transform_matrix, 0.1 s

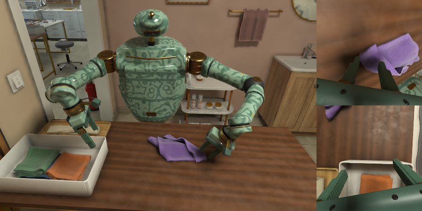R 546 -188 180, -6 31 -95, 97 23 2, 100. L 474 269 49, -19 -46 -87, -32 -81 50, 40. Base. Camera 1153 99 686, -86 -5 -51, -6 100 0
right matrix: -0.228 0.972 -0.056 0.546 0.920 0.234 0.314 -0.188 0.318 0.020 -0.948 0.180; gripper: 0.100
left matrix: 0.930 -0.316 -0.188 0.474 -0.368 -0.807 -0.461 0.269 -0.006 0.498 -0.867 0.049; gripper: 0.040
base: 0.000 0.000 0.000

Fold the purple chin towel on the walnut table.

right matrix: -0.230 0.972 -0.056 0.536 0.931 0.236 0.280 -0.174 0.285 0.012 -0.958 0.179
left matrix: 0.916 -0.350 -0.194 0.477 -0.400 -0.799 -0.448 0.279 0.002 0.489 -0.873 0.071; gripper: 0.047
